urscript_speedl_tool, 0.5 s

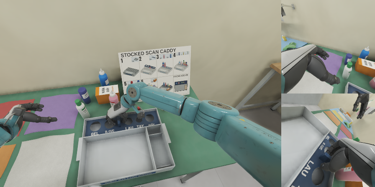R -109 578 319, 2 100 1, -99 2 -15, 33, tips 15 22 125, 21 70 125, 4 71 126. L -363 424 271, 37 77 53, 82 0 -57, 79, tips 15 1 125, 21 -94 126, 4 -94 125. Base. Head 0 49. Camera 646, 0 75 66, 100 0 0

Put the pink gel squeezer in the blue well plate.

speedl(in_tool([0.001, -0.007, -0.066, 0.00, 0.00, 0.04]), a=5) # right
rq_move(156) # right
set_thumb([0.000, -0.002, 0.000]) # right
set_index([0.000, 0.002, 0.000]) # right
set_middle([0.000, 0.002, 0.000]) # right
speedl(in_tool([0.000, 0.000, 0.000, 0.00, 0.00, 0.00]), a=5) # left
rq_move(44) # left
set_thumb([0.000, 0.000, 0.000]) # left
set_index([0.000, 0.000, 0.000]) # left
set_middle([0.000, 0.000, 0.000]) # left
set_base([0.000, 0.000, 0.000])
set_head([0.00, 0.00])
